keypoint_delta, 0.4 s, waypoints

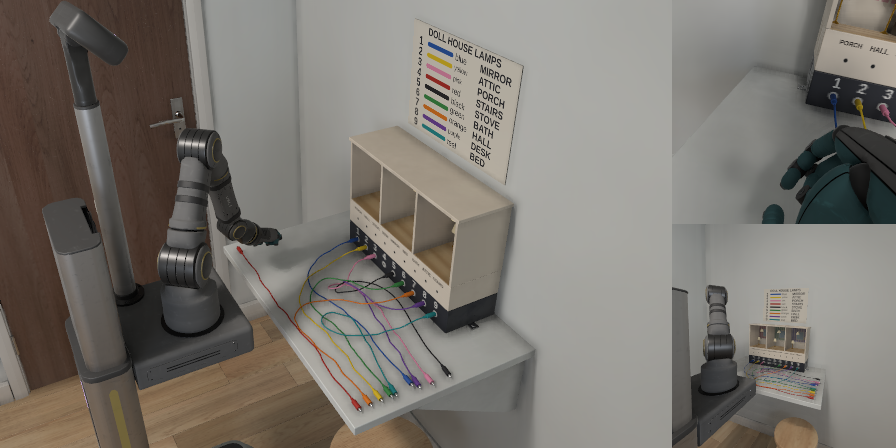R -205 1133 1666, -16 84 53, 96 1 27, 8, tips 15 25 90, 15 54 91, 6 36 62. Base. Camera 1189, 0 54 84, 100 0 0

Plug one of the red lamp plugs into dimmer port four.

R446525513479500487467499494t500500500i500500500m500500500 B500500500
